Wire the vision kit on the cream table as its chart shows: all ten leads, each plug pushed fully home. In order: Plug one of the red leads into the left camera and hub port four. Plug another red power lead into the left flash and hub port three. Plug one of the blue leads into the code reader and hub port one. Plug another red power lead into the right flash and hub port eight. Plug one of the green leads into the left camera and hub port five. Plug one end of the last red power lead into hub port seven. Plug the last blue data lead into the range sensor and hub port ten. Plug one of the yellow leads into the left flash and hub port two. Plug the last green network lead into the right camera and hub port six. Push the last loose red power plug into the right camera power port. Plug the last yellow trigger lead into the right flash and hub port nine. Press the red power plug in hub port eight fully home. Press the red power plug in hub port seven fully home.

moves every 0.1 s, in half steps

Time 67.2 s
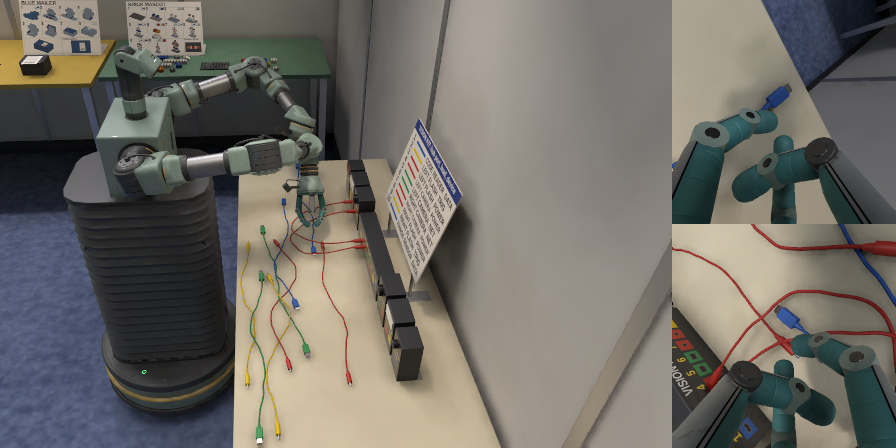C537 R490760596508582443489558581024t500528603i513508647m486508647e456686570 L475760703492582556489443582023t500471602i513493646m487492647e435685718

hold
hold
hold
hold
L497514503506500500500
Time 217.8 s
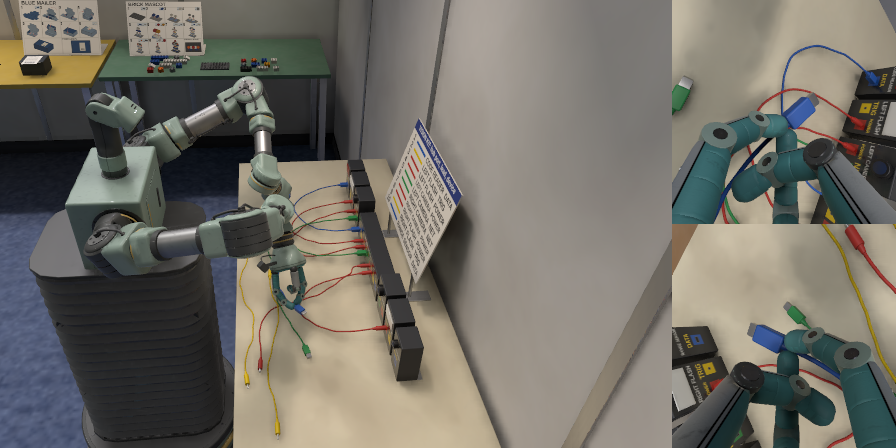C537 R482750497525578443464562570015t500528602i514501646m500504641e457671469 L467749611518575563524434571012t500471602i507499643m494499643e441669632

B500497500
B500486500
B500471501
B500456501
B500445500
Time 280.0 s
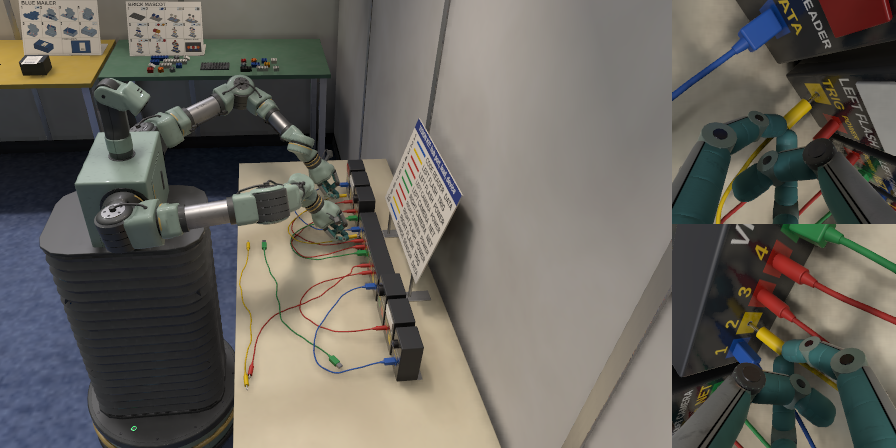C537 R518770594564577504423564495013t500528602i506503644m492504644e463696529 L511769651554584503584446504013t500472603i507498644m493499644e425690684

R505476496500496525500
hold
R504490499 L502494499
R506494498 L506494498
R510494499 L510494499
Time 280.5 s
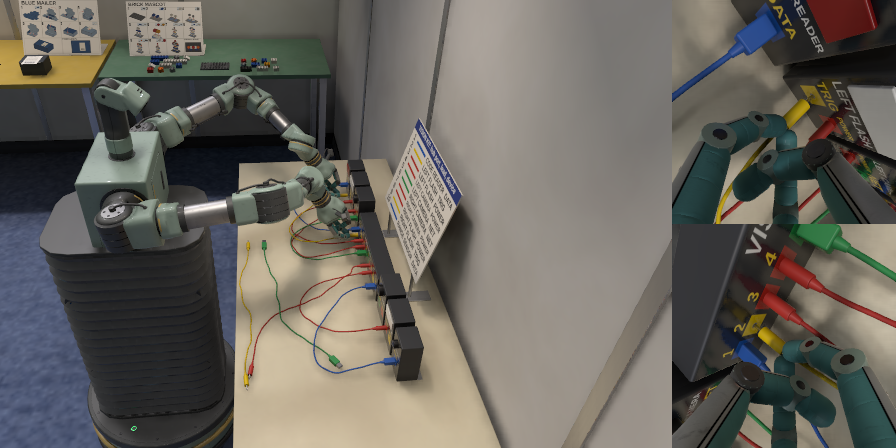C537 R519767594554584505417555493014t500528601i506504644m492505644e463694529 L512768651554584503584446504013t500472603i507498644m493498644e426689684

R512494498 L513494500
hold
R508496499 L508496499501500497500
hold
R504498499
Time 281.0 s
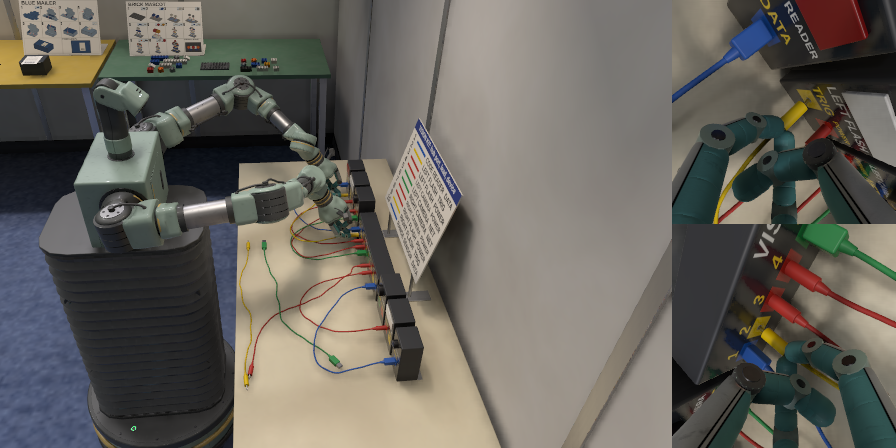C537 R520767594554584505416554493015t500528602i506506645m492507644e463695529 L513767651554584503584446504014t500472603i507495644m493496644e426689683

hold
hold
hold
hold
R507494496 L506494498
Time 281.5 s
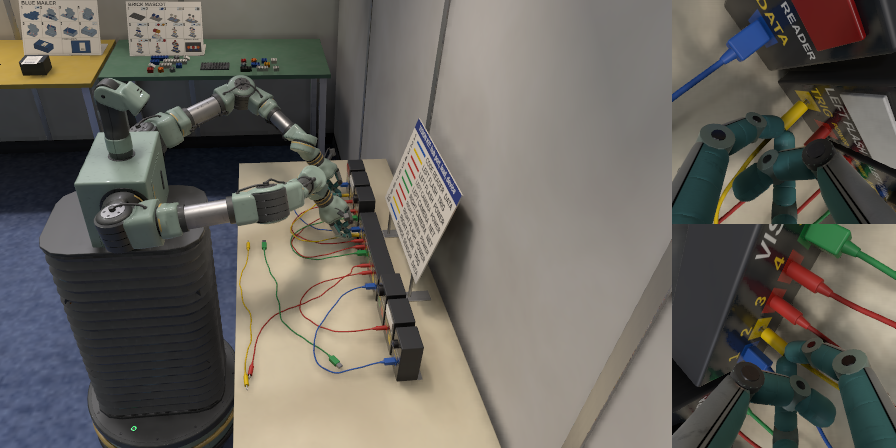C537 R521767594554584505416554493015t500528601i506506645m492507644e463695529 L514768651554584503584445504014t500472603i507496644m493496644e426689683

R513492496 L513492500
R520492498 L519492500
R525492498 L523492501
R527494500499500498500 L526492502
R528494497 L528494502
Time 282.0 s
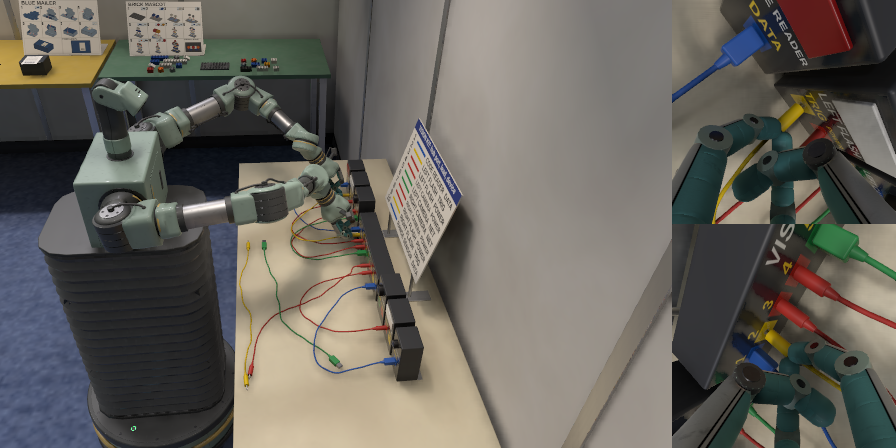C537 R522766594554584505416554493019t500528602i507510645m492510645e463696530 L515767652554584503584446504017t500472603i507492645m492493645e428690682

Rt500500499 L524494503i490508494m511507493
R522496497i489491492m511490492 Lm511510493
R518498496i489490492
Rt500500501 Li490509494m511509493
Lt500500499
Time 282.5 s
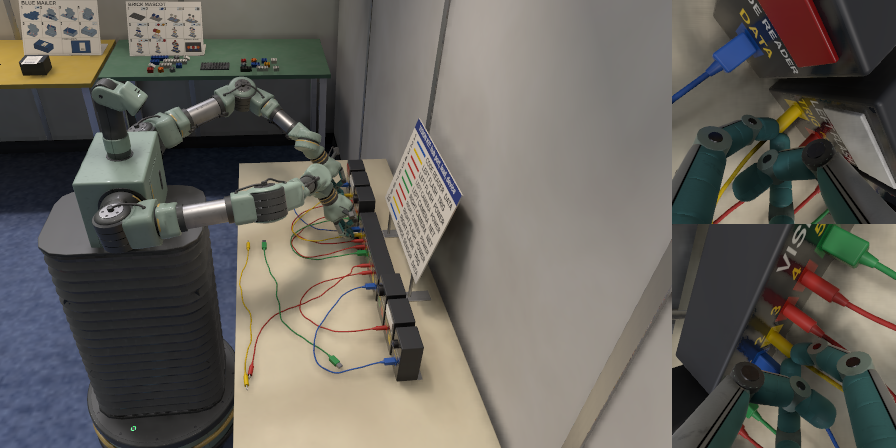C537 R524766594553584505416554493021t500528601i507511645m492512645e462696531 L517766652554584503584446504019t500472602i507491645m491491646e428690681

Rt500500502i489490493
R509498495 L508498499
R503500495 L501500497
R496504495 L494502496
R491504497 L490504495
R491504497 L490502495
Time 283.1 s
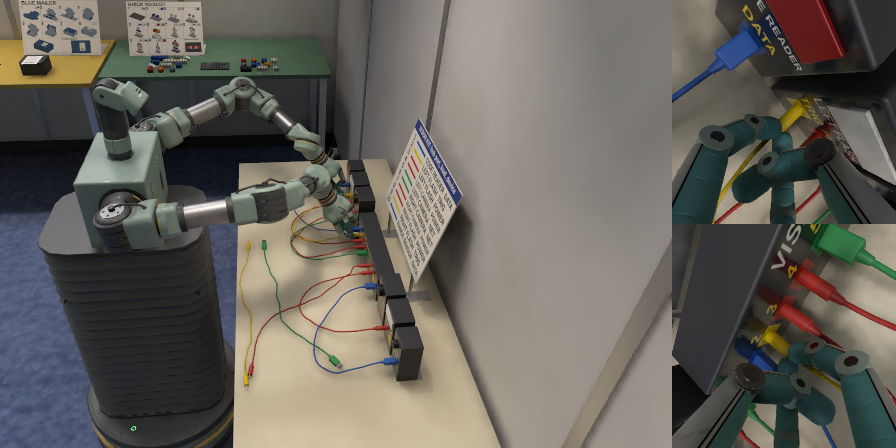C537 R523767594554584504416554493017t500528603i506508645m491508644e463696530 L516767652554584503584446504016t500472602i507494645m491494645e428690682

R492500496 L492500496t500500501
Li490504495m511504494
Lm511502494
Lt500500499i490502495
Lt500500498
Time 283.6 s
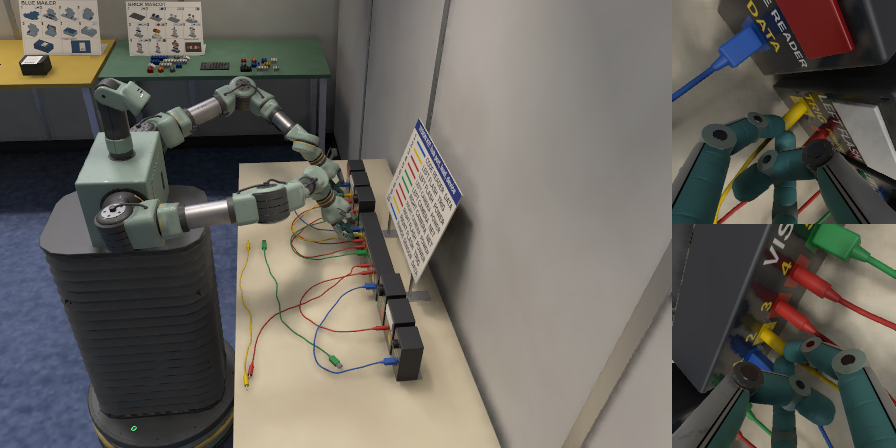C537 R523767594554584504417555493015t500528603i506505644m491505644e463696530 L516767652555584504584445504014t500472602i507496645m492497645e427690683

Li506496499m494496499
Li509495499m491495499
hold
Lt500500501i508496501m493496501
Li501499502m499499502
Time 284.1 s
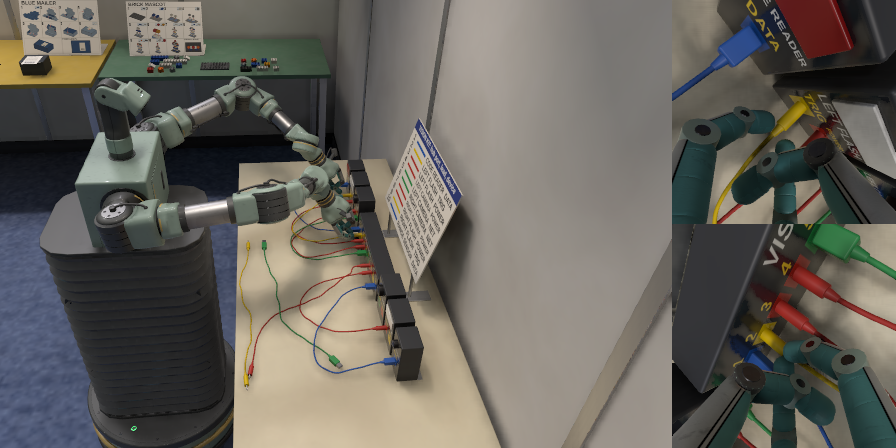C537 R522767594555584504417555493015t500528603i506505644m491505644e463696530 L516767651555584503583445504027t500472601i516491644m483492644e427690683

Lt500500502i499501503m502500503
Lt500500501i497501502m503501502
Li498501501m503501501
hold
hold
hold
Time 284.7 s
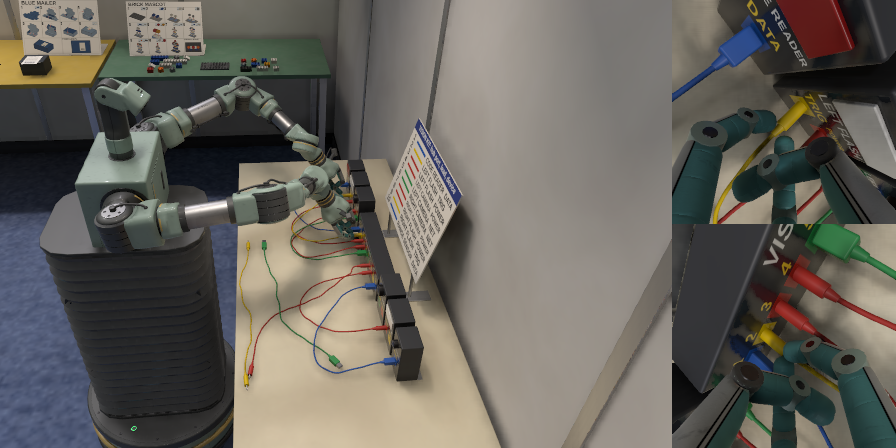C537 R522767594555584504417555493015t500528603i506505644m491505644e463695530 L516767651555584503583445504024t500472602i514492646m486492646e427690683

hold
L497496497
L496496495
hold
hold
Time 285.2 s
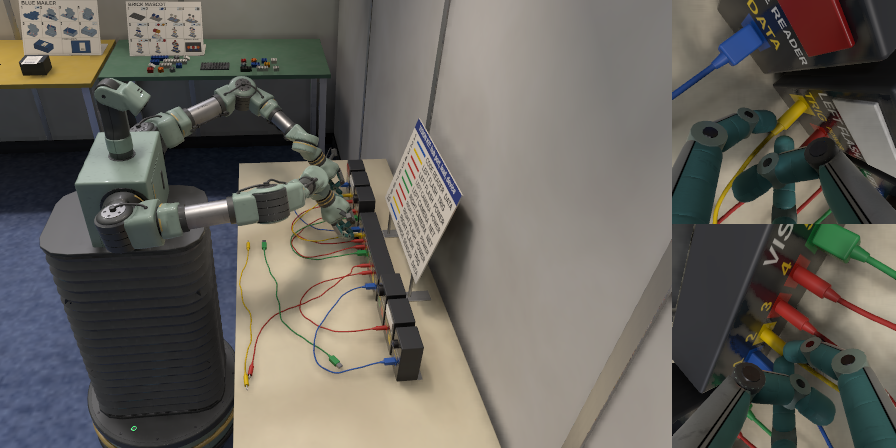C537 R522767594555584504417555493015t500528603i506505644m491505644e463695530 L515767651555584503583445504024t500472602i514492646m486492646e427690683

hold
hold
hold
Ri509505499m491505499
hold
Rm491505499
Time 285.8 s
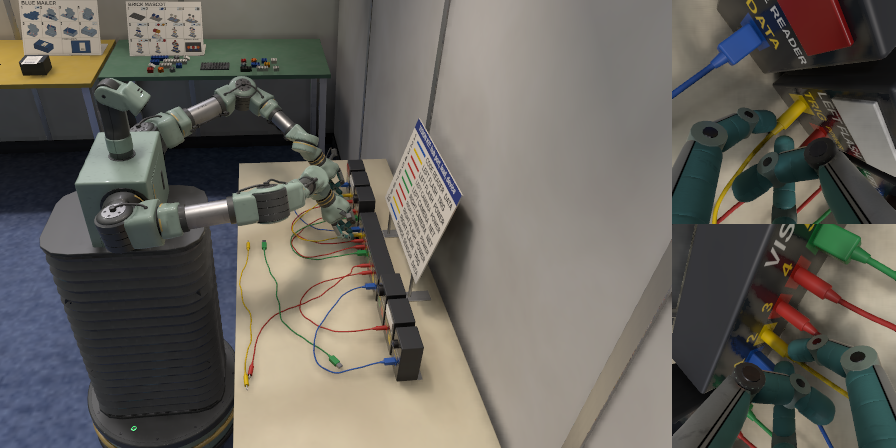C537 R523767594555584504417555493023t500528603i512508643m486508643e463695530 L515767651555584503583445504024t500472602i514492646m486492646e427690683

Rt500500499i506503502m495503502
Rt500500498i501500503m500500503
Ri499499503m503498503
Rm504498502
Rm503498501
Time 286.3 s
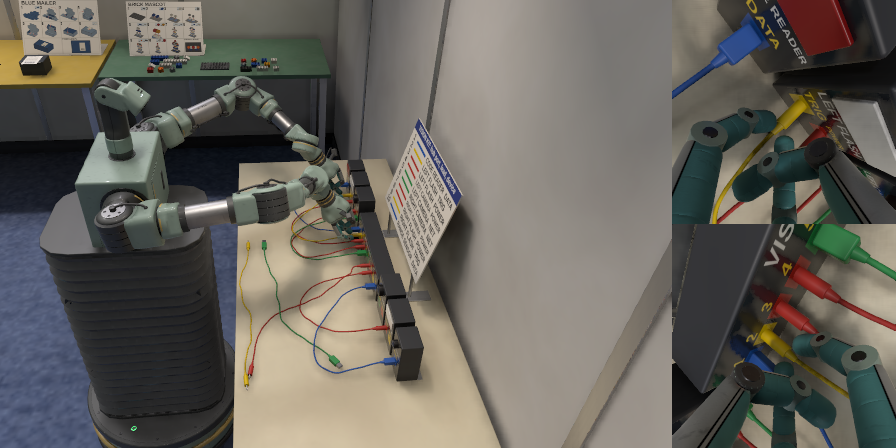C537 R523767594555584504417555493025t500528601i514509646m485509646e463695530 L515767651555584503583445504024t500472602i514492646m486492646e427690683

Rt500500501i499499500
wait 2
R489480497t500500501 L489480497
R477462495e496468495 L477462495
R463442484499504498500 L459440490502494499500
R455432472499510496500 L443432485501486497500e475446508
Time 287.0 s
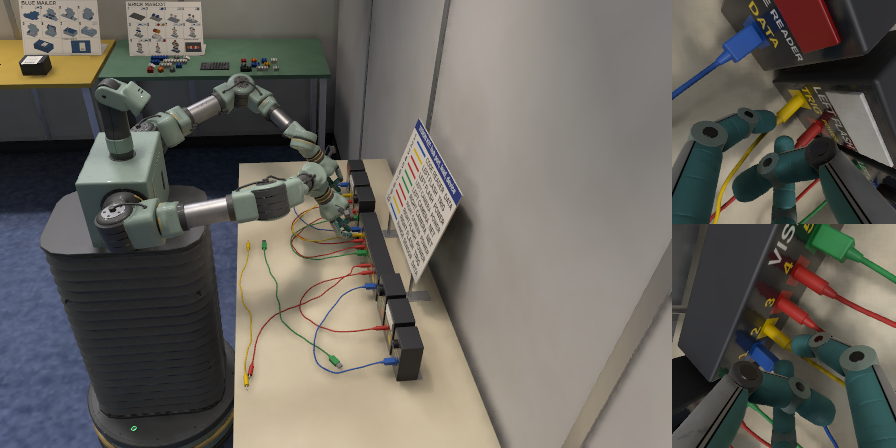C537 R520763594555584504417555493024t500528602i513508646m486508646e462691529 L513763651555584504583445504024t500472602i514492646m486492646e425687684

R452440457500516494500 L432438478503472495500e482450502
R457452445499522492500 L426452473504462492500e493454490
R463470436499526492500 L427470469504454492500e508464479
R468480435499528490500 L433478467506452492500
R472484433497530490500 L435484468505450490500
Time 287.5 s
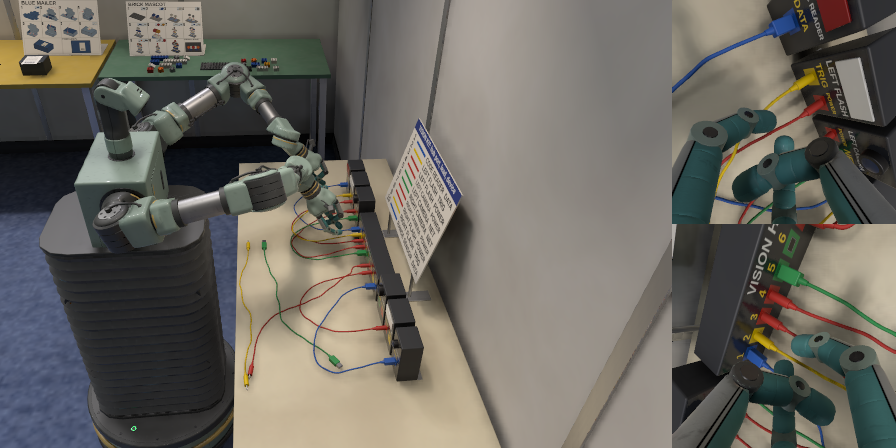C537 R512755584559581496420559505024t500528602i513508646m486508646e461681522 L500755647556581519578441523024t500472602i514492646m486492646e423678683

R473486435497530490500 L436484470505450490500
R472488433497530490500 L434486471505450490500
R472486433499528490500 L434486473505450490500
R472488431499528492500 L434488473506450492500
R473490431499528492500 L434490473504450492500
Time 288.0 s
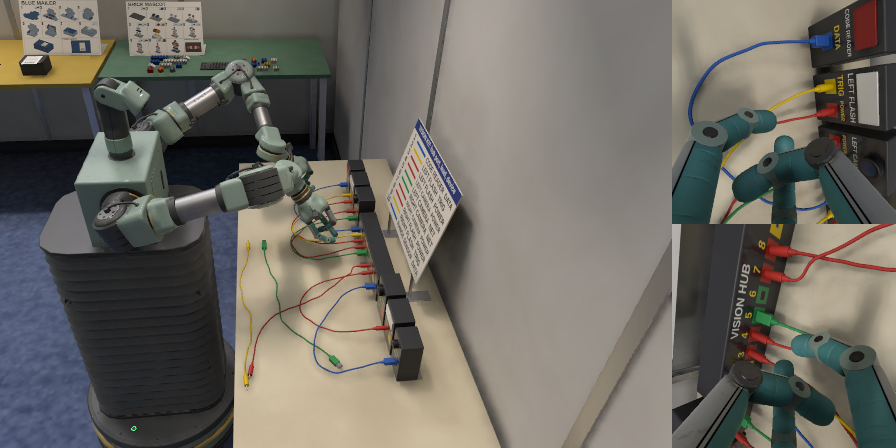C537 R507752571562576483426565519024t500528603i513508646m486508646e460675518 L487752642551576539562435545024t500472602i514492646m486492646e429672673

R473494431500530494500 L434494471503450495500
R475500430499530496500 L434498471501450496500
R476502432502530499500 L434502471499450498500e532496443
R476506432503530501500 L434506473496450499500e530504448
R479510433503530503500 L436510472494450502500
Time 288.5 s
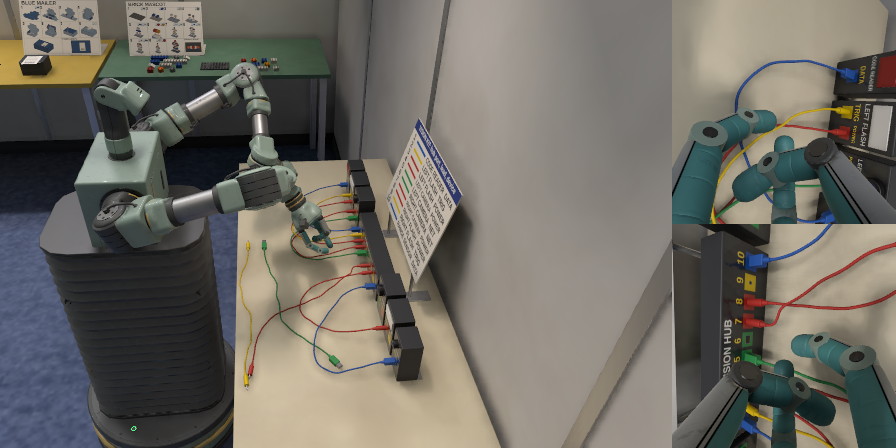C537 R503752558560575472432566532024t500528602i513508646m486508646e459673513 L475752638539575554544433561024t500472602i514492646m486492646e435670662

R479512435504530505500 L436512472494450502500
R481516435504528507500 L436514472492450502500
R480516437504528507500 L438516472492450502500
R480516437504528507500 L438516472492450502500
R480516439504530507500 L438516472492450502500
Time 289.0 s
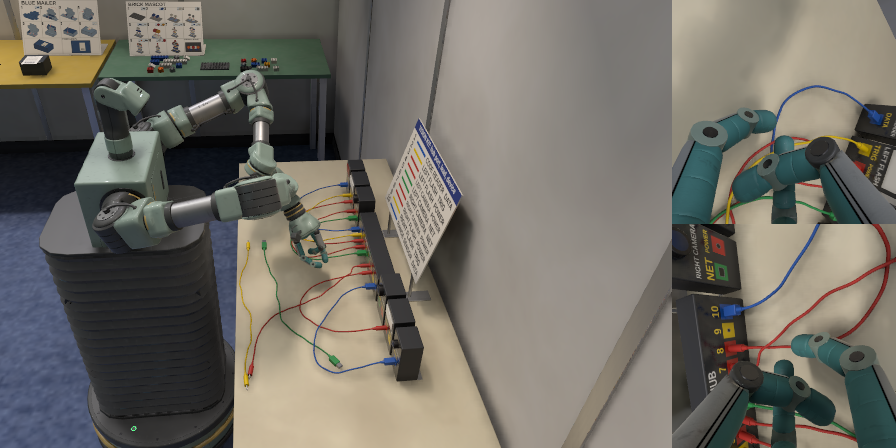C537 R499756544550578463438562548024t500528602i513508646m486508646e459675506 L461756632517578560519437576024t500472602i514492646m486492646e440675656

R480516439504530507500 L438516472492450502500
R481516441504528507500 L438516472490452503500
R481514447504524507500 L446514475492456502500
R483510455504520505500 L453510479492464502500
R488506470501514504500 L469506487496476501500
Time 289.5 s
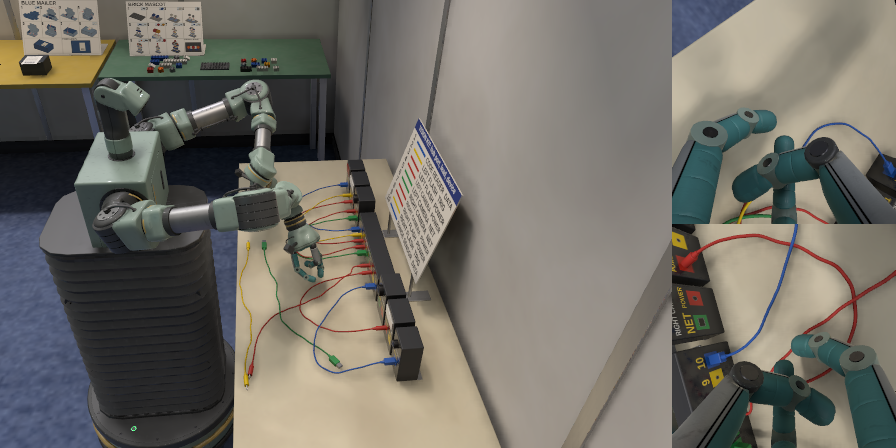C537 R495759534540581458445558560024t500528603i513508646m486508646e459677498 L451759627498581559496441581024t500472602i514492646m486492646e442682656

R493502485501508502500
hold
hold
R498496501
hold
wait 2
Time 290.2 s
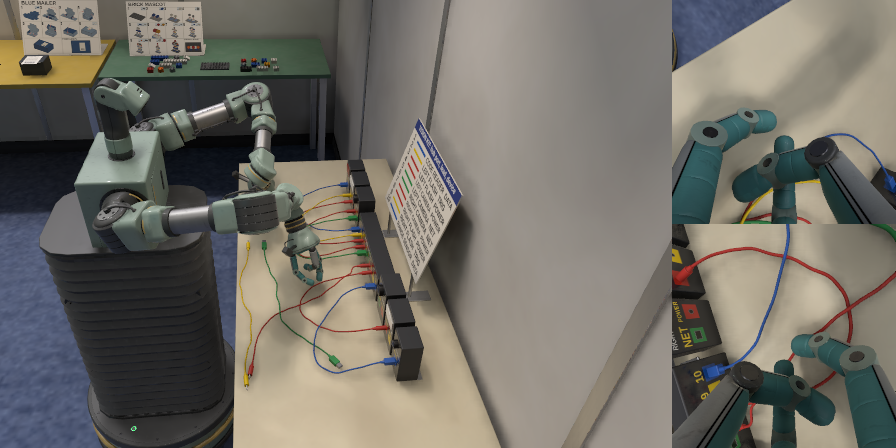C537 R494760531537582456447557563024t500528602i513508646m486508646e459678496 L448759626493582557490442581024t500472602i514492646m486492646e443684656

R498496501 L498498501
R499496503 L499500503
hold
hold
hold
hold
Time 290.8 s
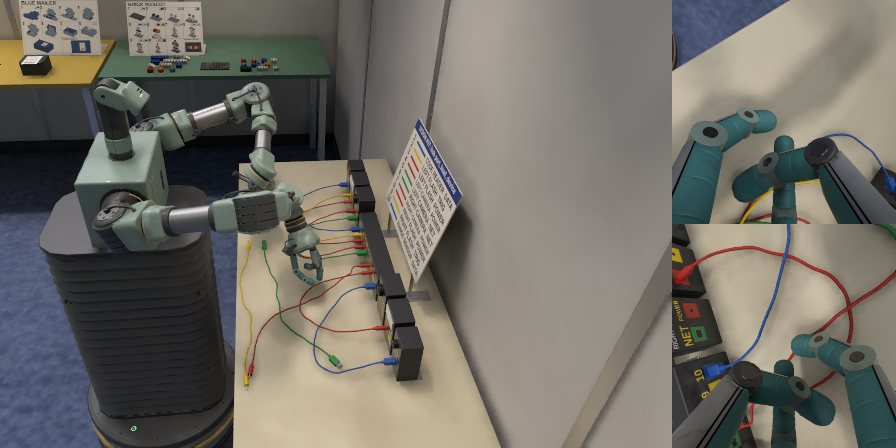C537 R495760531537582456447557563024t500528603i513508646m486508646e459678497 L448760626493582557490442581024t500472602i514492646m486492646e443684656

hold
B500497500
B500487500
B500472500
B500457500
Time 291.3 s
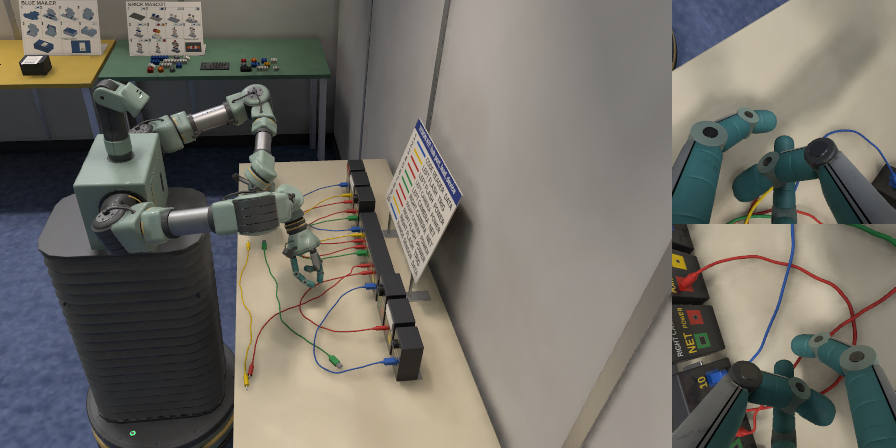C537 R495759526537582456447558562024t500528602i513508646m486508646e459678492 L448760621493582556490443582024t500472602i514492646m486492646e443684652

B500446500
L498494488 B500438500
B500436500
B500438501
B500444501
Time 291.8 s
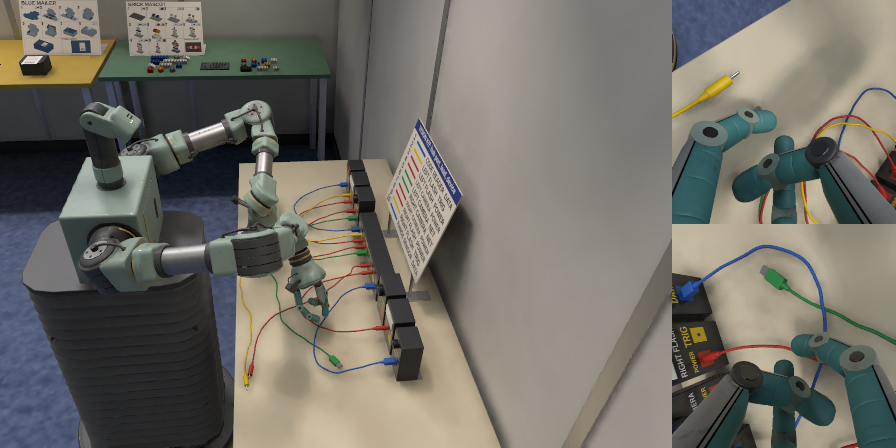C537 R499760494537582456447557563024t500528602i513508646m486508646e463678463 L452759589493582557490442581024t500472602i514492646m486492646e446684623

B500454500
B500467500
B500483500
hold
hold
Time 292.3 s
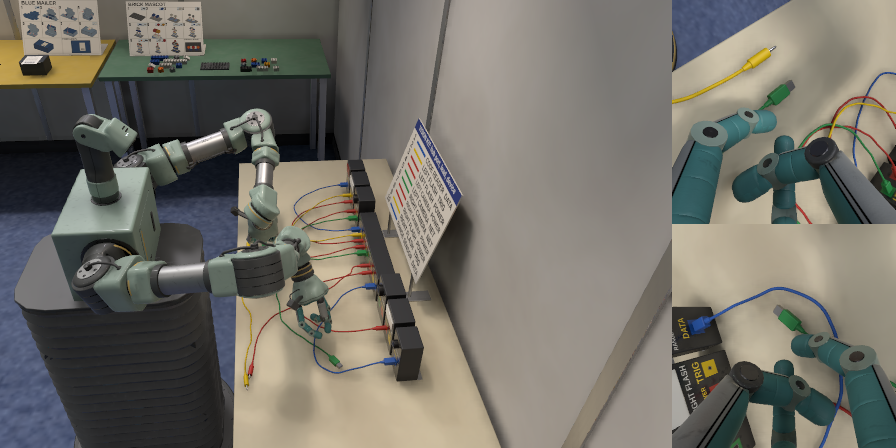C537 R500760483537582456447557563024t500528603i513508646m486508646e464678450 L453760578493582557490442581024t500472602i514492646m486492646e448684609

hold
hold
hold
hold
R497498499
